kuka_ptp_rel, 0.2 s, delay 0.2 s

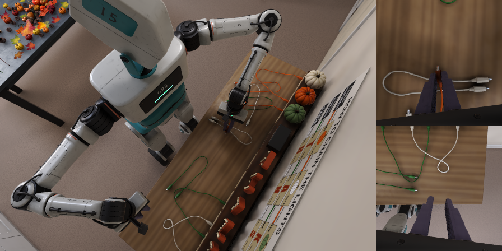R joints 120 81 -107 120 99 -96 39, 368 -370 232, 6 0 -100, 0 -100 0, 26. L joints 95 53 -123 126 73 -50 5, 358 156 34, 8 -25 -97, -95 -31 0, 12. Torso joints 383. Base. Camera 525 -169 1123, -28 18 -94, 72 69 -9

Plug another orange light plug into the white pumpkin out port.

R: PTP_REL {A1 -0.05, A2 -0.01, A3 -0.09, A4 -0.17, A5 -0.04, A6 0.08, A7 -0.16}
L: PTP_REL {A1 6.98, A2 7.40, A3 3.78, A4 2.35, A5 8.56, A6 -7.81, A7 -1.42}
L: GRIP(0.0)
